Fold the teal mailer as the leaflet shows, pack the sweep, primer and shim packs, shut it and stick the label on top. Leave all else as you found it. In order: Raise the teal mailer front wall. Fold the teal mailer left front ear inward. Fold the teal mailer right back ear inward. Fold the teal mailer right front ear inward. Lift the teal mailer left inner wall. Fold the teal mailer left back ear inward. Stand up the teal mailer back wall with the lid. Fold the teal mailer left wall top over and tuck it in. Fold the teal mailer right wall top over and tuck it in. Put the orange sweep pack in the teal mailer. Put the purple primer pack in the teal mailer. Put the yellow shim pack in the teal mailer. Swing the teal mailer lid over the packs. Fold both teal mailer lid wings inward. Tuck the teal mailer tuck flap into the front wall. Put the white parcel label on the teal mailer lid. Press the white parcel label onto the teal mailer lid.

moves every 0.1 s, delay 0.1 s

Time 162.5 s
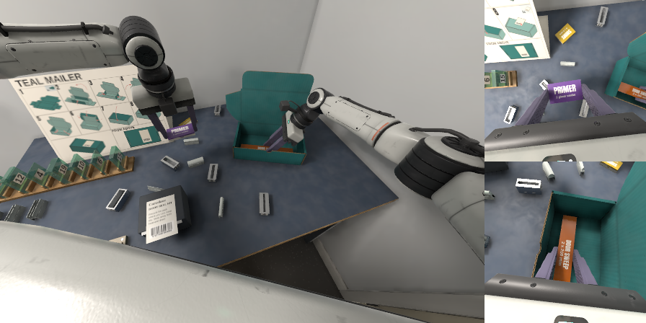C552 R522625360450586506511500599038e576552285 L448589348490597524593500538082e390519295 E512552

hold
hold
R500497500 L503500501
R500483500 L517503507500504500500
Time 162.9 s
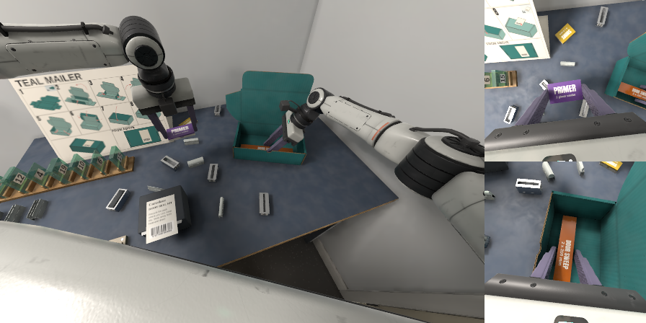C552 R522624360450586506511500599048e577551285 L449589348490597524593500537082e390519295 E512552

R500467500 L532505514500507500500
R501456500 L540505517500509500500
R502453497 L543506518501510500500
R509465485e528480492 L544506519501510500500e535499518
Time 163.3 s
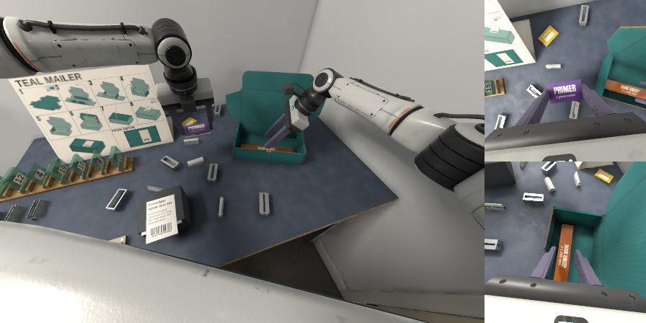C552 R523606359450587506511500599048e582543285 L465592355493597524597501525082e404519304 E512552

R517479472 L544506519501510499500e537499516
R522485464 L544506518501510499500
R524486461 L544507518501510500500
R523486462 L544506519501509500500
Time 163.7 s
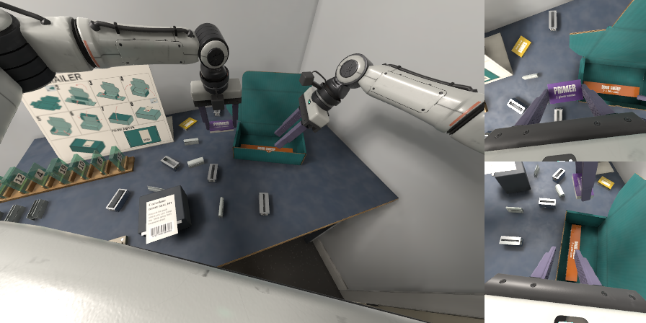C552 R532598345450587507512499599048e602538275 L485595364497597525599501510082e421520311 E512552

R521487465 L544506519501509499500
R518489470 L543506519501510499500
R514491477 L542506518501510500500
R507495488 L537506516501509500500
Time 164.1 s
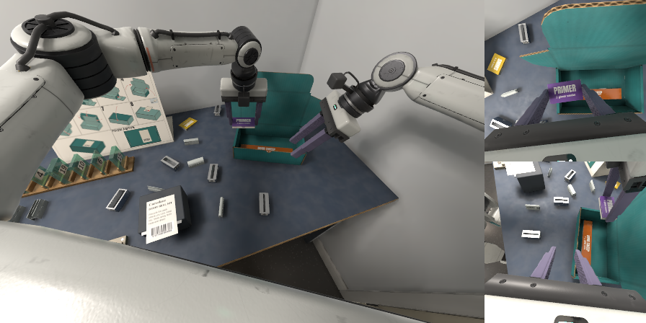C552 R540593332450586507512499599048e614536264 L504598372501597525600500495082e441526314 E512552

R502499496 L531505513501507499500e535505498
L517502508e519502498
Re500497500 L505499504501501500500
hold
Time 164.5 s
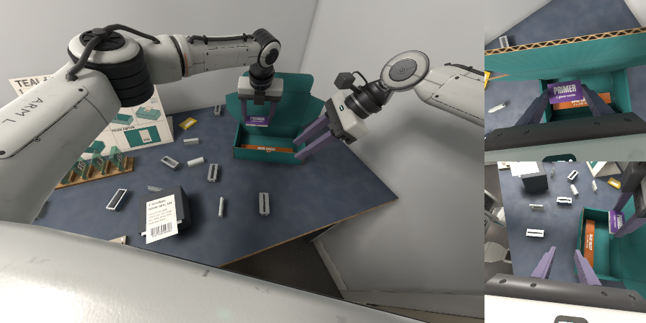C552 R540593331450586506511500599048e615536264 L513599375503597526599500489082e451527313 E512552

L499500500
R500501500 L500504500
L502516501
L503530502500501500500
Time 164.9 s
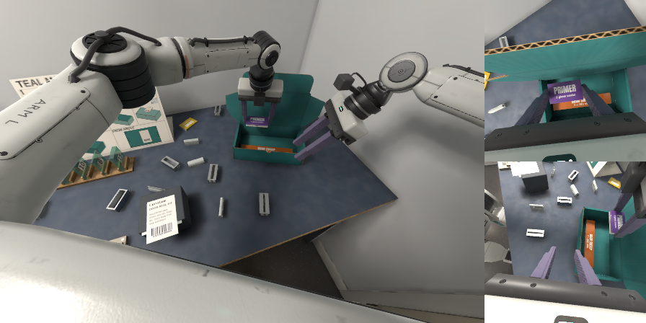C552 R540593331450586506511500599048e615536264 L513603376503597526599500489082e452529313 E512552

L503537503
L502537501
L501533501
L501528500
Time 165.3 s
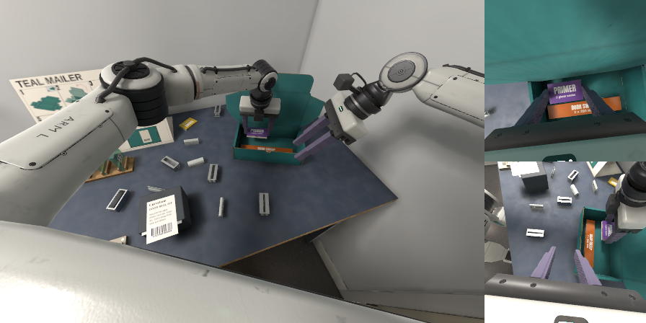C552 R540593331450586506511500599048e615536264 L514619376503597525599500488082e455539313 E512552

L500521500
L500515500500500500510
L500508500500500500509
hold
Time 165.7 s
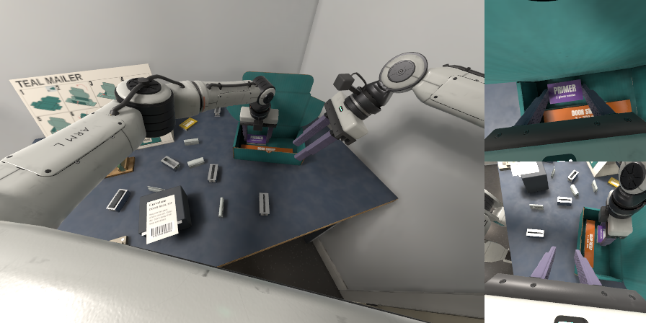C552 R540593331450586506511500599048e615536264 L514626376503597525599500488082e456543312 E512552

hold
hold
hold
hold
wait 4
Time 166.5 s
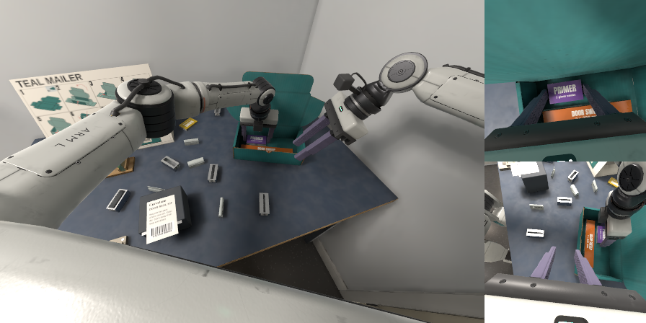C552 R540593331450586506511500599048e615536264 L514626376503597526599500488091e456543312 E512552

L499500500
hold
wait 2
L500483500e497487502
L500465500e494476503
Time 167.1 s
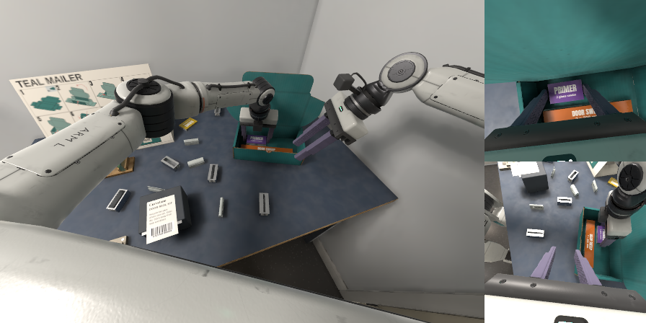C552 R540593331450586506511500599048e615536264 L514626376503597526599500488091e456543312 E512552

L500454500
L497453499500499500503
L478465496503494501500
L458480492506488503500
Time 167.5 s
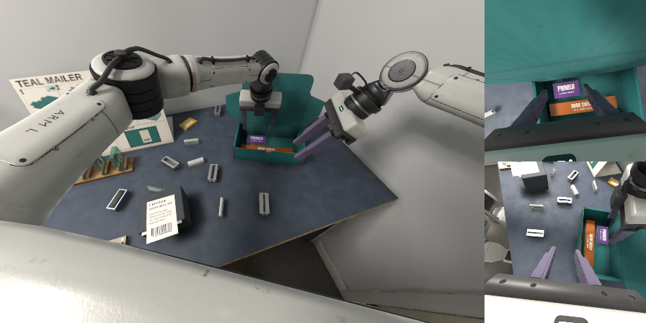C552 R540593331450586506511500599048e614536264 L512605376502596527599500490091e448529314 E512552

L448487490506484503500e456477500
L448487490506484503500e459480497
L447487491507484504500e463484495
L446489493507484504500e465487493
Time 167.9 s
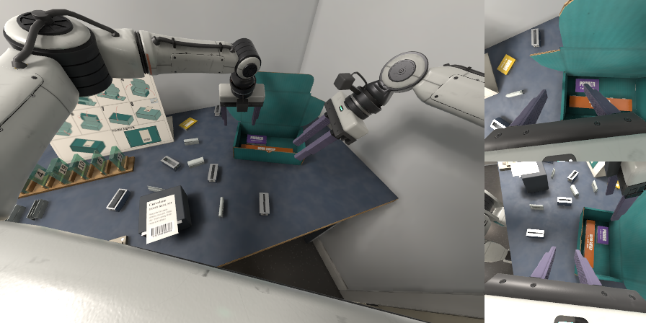C552 R540592331450586506511500599048e615536264 L493599372493593536599504510094e433522313 E512552

L448492499507484504500e472491493
L449496506507483504500e480496495
L453500513507483504500e487500497
L456504517507484504500e493503499
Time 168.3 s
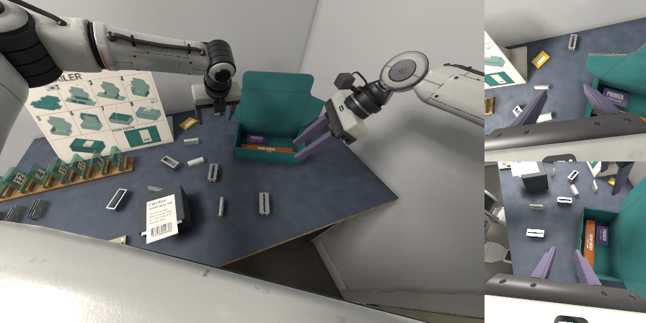C552 R540592331450586506511500599048e615536264 L467595373476587543592507538094e418518310 E512552

L457506520507484504500e496505500
L459506522508484504500
L461506523508483504500
L464507526508484504500
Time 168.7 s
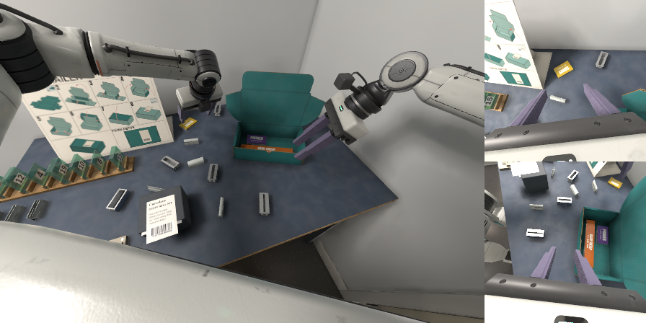C552 R540592331450586506511500599048e615536264 L448597382460580545579506561094e417521310 E512552

L472509533508485503500
L482511538507486503500
L494511537506489503500
L502509531505491502500
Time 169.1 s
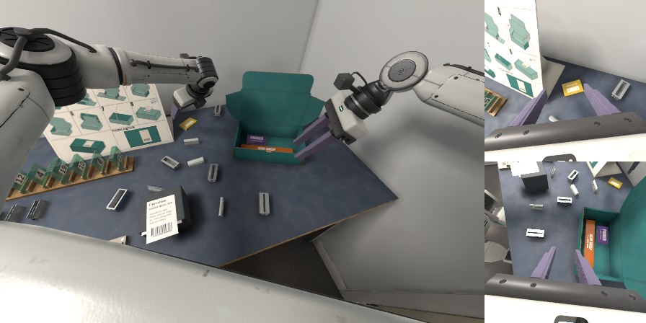C552 R540592331450587506511500599048e615536264 L437602397446573541562502578094e431531314 E512552

L504505518503495501500
hold
hold
L501500501501501500500
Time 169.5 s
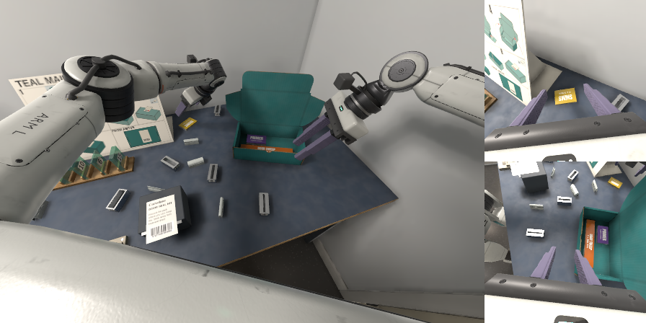C552 R540592331450586506511500599048e615536264 L438604403442571540557501582094e439536314 E512552

hold
L500502500
L494515501
L487531503e502516499
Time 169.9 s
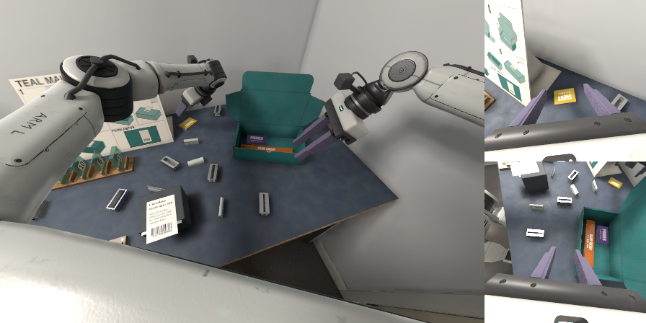C552 R540592331450586506511500599048e615536264 L438605403442571541558500582094e439537314 E512552

L487537504e507521499
L491535503
L495530502
L497522502
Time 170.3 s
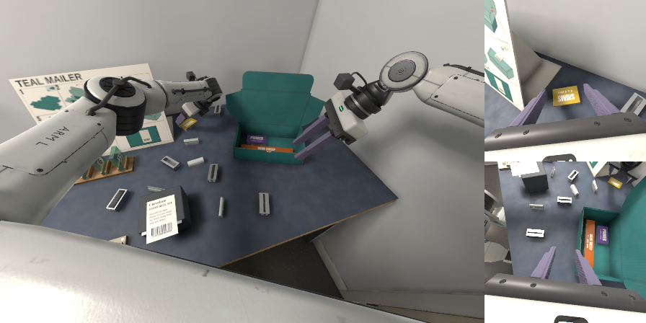C552 R540593331450586506511500599048e615536264 L432620404442571540557500582094e443547313 E512552

L499512501
hold
hold
L500500500500500500460
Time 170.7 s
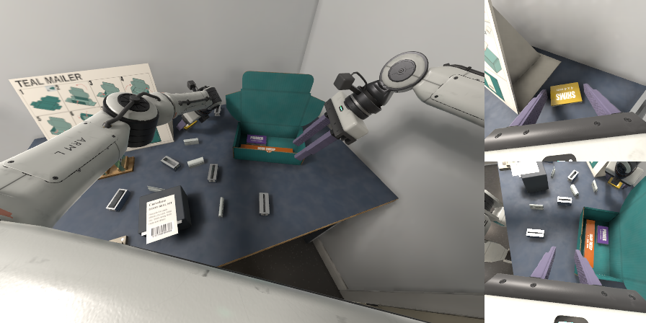C552 R540592331450586506511500599048e615536264 L432625405442571541557500582094e444550313 E512552

L500500500500500500460
L501501500500500500460
hold
L500500500500500500460
L499500500500500500490
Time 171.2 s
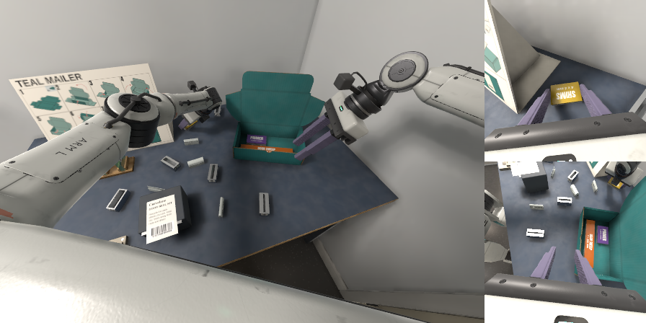C552 R540593331450586506511500599048e615536264 L432625405442571541558500582074e444550312 E512552

L499500500500500500490
L500500500500500500490
hold
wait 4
R517497495499499494496 L505480498
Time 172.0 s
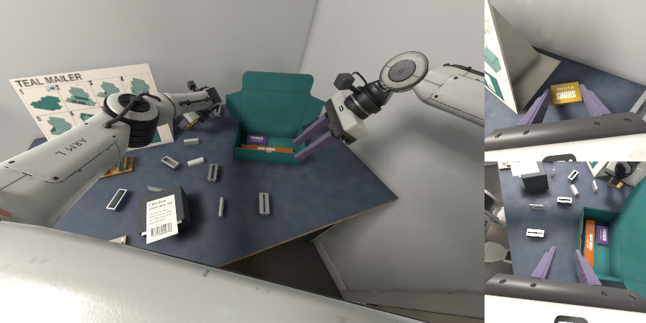C552 R540592331450586506511500599048e615536264 L432625405442571541557500582074e444550313 E512552

R535495490498499488500 L509460494
R542493488498498486500 L509453486500501500500e472458505
R543494488498498485500e505483493 L509458479500504500500e468457501
R541494489498498486500e505483492 L507469473499508500500
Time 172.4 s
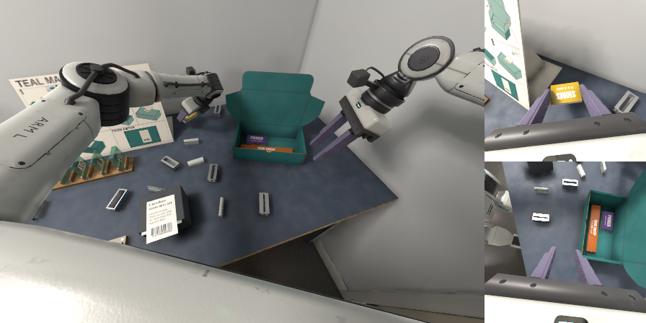C552 R557590326468595502509501600044e617529260 L436607399444570544561499580074e432533314 E512552

R537494489498498487500 L506479468499511500500
R537494489498498487500 L510485465499514500500
R538494489497498486500 L521488463499516500500
R537494490498499487500 L533491465499517500500
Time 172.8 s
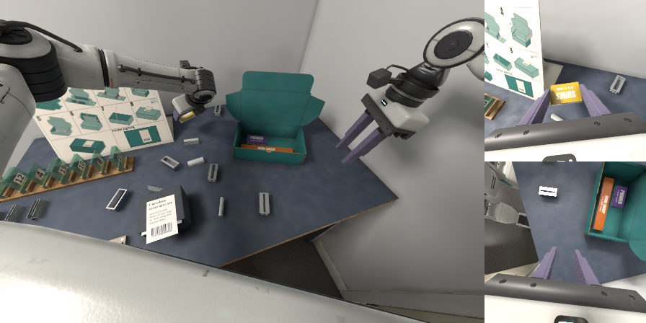C552 R574587321488599499506502600044e620525257 L443599384455571554576499565074e415522310 E512552

R532495492498499489500 L543493474499517501500e503489499
R523496494498499492500 L551495481500517501500e515491503
R511498497499499496500 L555497485500517500500e517495504
L555498486499517499500e519497504
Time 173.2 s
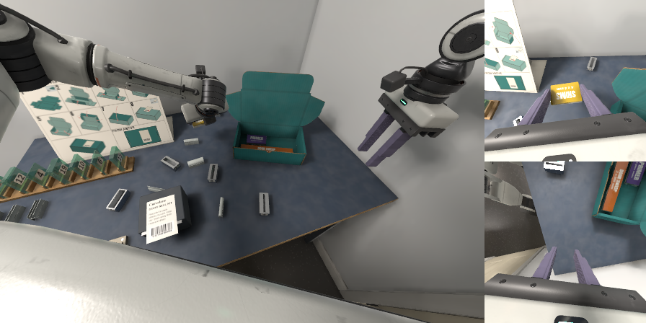C552 R584585319499600497505503600044e621523255 L464597375470570564591500542074e419519310 E512552

L555498487499517500500e521497504
R500500500 L555498490500516500500e523498504
L555499494500514500500e527500504
L555500498500512499500e532503504
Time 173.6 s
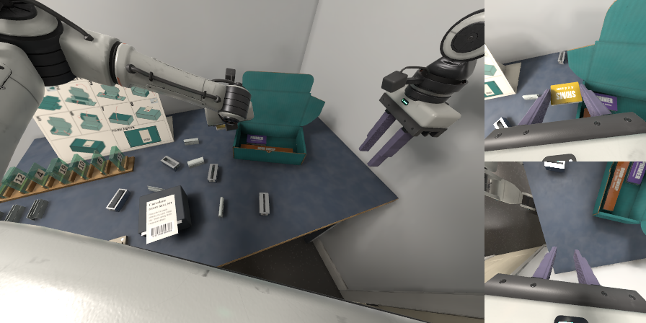C552 R584585319500600497505503600044e621523255 L489596371486571569598501520074e431518312 E512552

L556501501500511499500e534506503
L556501504500510500500e536507501
L555502505500510500500e536508499
L555501505501510499500e535508497
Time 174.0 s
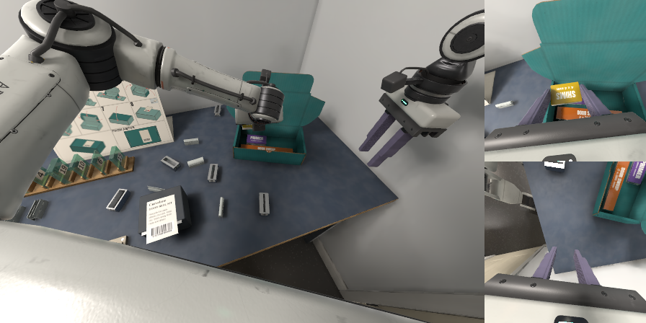C552 R584585318500600497505503600044e620523255 L514597372496571570600501504074e447521313 E512552

L554501504501510499500e535511496
L551501504500509499500e533510494
L545501504500508499500
L534501503501506500500
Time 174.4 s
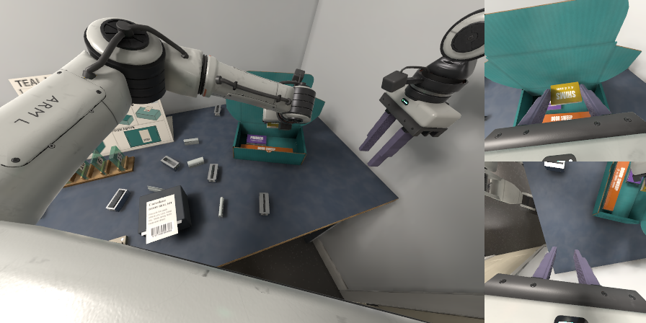C552 R584585319500600497505503600044e620523255 L536597374506571570600500491074e463525310 E512552

L516500502501503500500
hold
L499499501
hold
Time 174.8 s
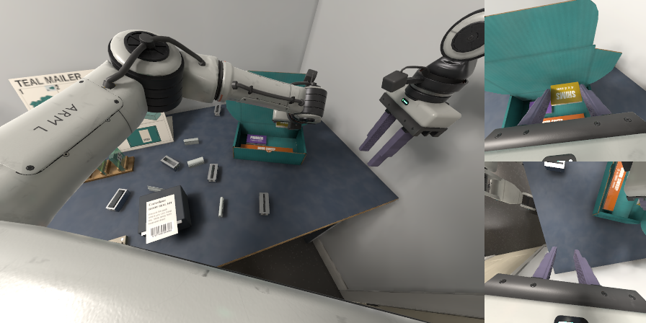C552 R584585319499600497505503600044e621523255 L540597374508571570599500488074e466527309 E512552

L500506500
L501521500500501500500
L501534500
L500538500e507520499
